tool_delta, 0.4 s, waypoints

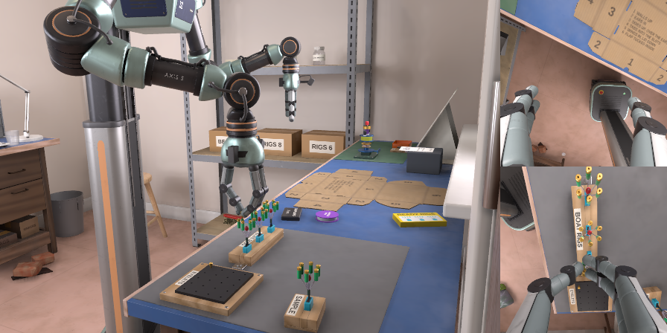R -21 282 871, -1 100 0, 90 1 -45, 0, tips 0 -9 145, 12 6 146, -12 9 147. L 141 180 1607, 0 100 0, -6 0 -100, 126, tips 0 75 145, 12 -74 147, -12 -74 147. Base. Camera 389, -1 22 98, 100 3 0

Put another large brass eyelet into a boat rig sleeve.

R500500503500500501500t500501499i500500500m500498499 L500500500500500500500 B500500500
